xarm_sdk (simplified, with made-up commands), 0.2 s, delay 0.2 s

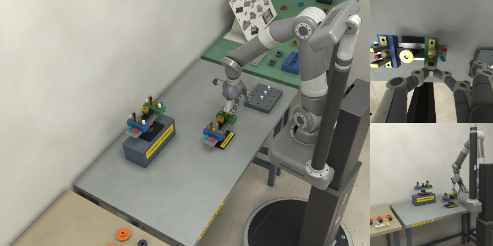R 432 16 162, 0 -3 -100, 13 -99 3, 7, tips 0 -17 175, 30 99 175, 0 13 177, -30 95 176. Base. Camera -394 1237 1494, 49 -53 -69, -77 -64 -6
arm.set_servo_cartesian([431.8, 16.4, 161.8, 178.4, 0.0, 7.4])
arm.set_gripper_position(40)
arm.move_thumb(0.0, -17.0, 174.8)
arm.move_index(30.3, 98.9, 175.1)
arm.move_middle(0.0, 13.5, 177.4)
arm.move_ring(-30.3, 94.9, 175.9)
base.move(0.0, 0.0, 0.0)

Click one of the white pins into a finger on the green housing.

arm.set_servo_cartesian([431.6, 15.6, 156.8, 178.4, 0.0, 7.4])
arm.set_gripper_position(0)
arm.move_thumb(0.0, 3.2, 165.3)
arm.move_index(30.3, 98.8, 175.2)
arm.move_middle(0.0, -19.7, 159.4)
arm.move_ring(-30.3, 94.5, 176.0)
